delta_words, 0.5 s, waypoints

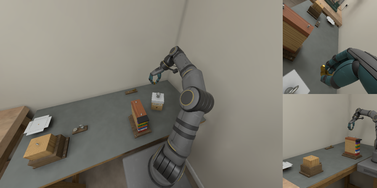R 91 392 524, 0 100 1, -100 0 -2, 9, tips 13 29 104, 20 50 106, 5 50 104. Base. Camera 631, 0 69 72, 100 0 0

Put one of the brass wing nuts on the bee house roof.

R right 20 near 14 tipnear 1 ccw 3 close 9t501506499i499495498m500498500
